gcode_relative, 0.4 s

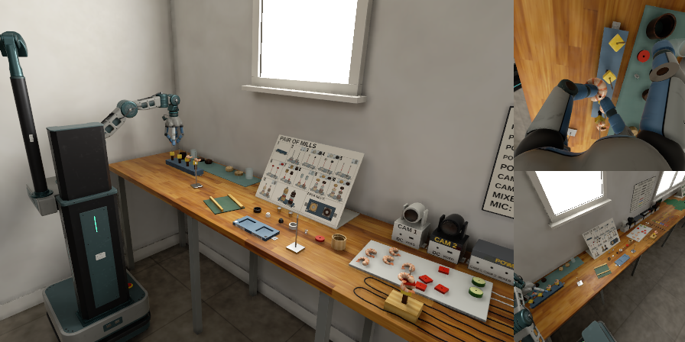R 102 -636 1041, 0 1 -100, -56 -83 -1, 14, tips 0 -17 157, 111 0 148, 0 15 157, -111 0 149. Base. Camera -1755 410 1558, 68 -66 -33, -69 -72 2

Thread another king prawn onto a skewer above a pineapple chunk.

G91 G1 X0.5 Y-23.7 Z-9.9 A2.4 B-2.6 C-0.2 S0.0
